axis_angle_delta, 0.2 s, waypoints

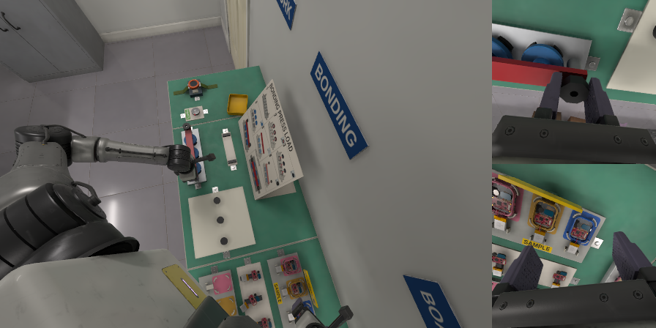R 160 -264 117, 18 -6 -98, -7 -100 5, 94. L 248 372 76, 0 0 -100, -61 -79 0, 32. Base. Head 41 69. Camera 202 37 845, 27 24 -93, 65 -76 0

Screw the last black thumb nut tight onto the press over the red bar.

right position: 0.0 0.0 0.0
left position: 0.1 -0.1 0.0; rotation: 0.01 0.01 -1.00 27.2; gripper: 2.7
base: 0.0 0.0 0.0
